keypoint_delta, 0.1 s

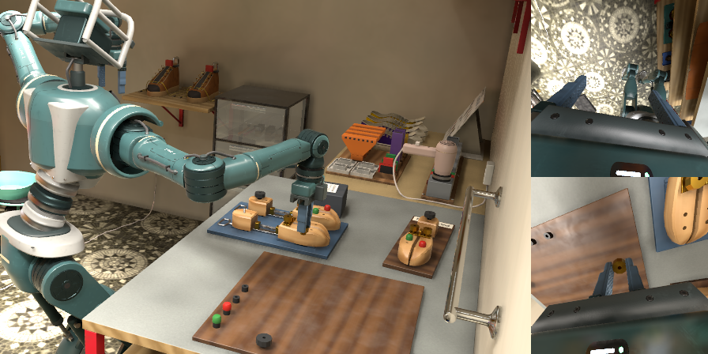R 138 599 1405, -1 100 -1, 41 1 91, 23. L -473 412 2006, 0 100 0, 70 0 -72, 110. Base. Camera 728, 2 32 95, 100 -7 0

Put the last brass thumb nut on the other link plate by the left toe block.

R494500564516500501485500499 L500500500
